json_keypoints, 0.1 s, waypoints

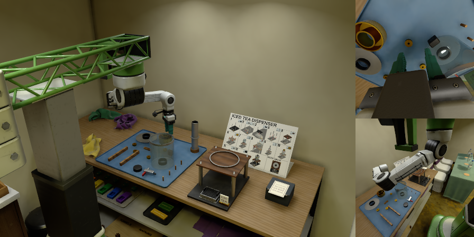R 799 104 160, -1 -1 -100, -56 -83 2, 42. Base. Camera -685 -869 1073, 77 47 -42, 51 -86 -2
{"arm": {"points": [799.8, 105.4, 279.7, 816.4, 129.5, 159.2, 781.3, 77.9, 160.2]}, "base": [0.0, 0.0, 0.000]}

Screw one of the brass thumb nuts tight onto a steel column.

{"arm": {"points": [795.2, 133.3, 268.8, 809.9, 158.9, 148.3, 778.4, 104.9, 149.3]}, "base": [-0.3, -0.2, 0.000]}
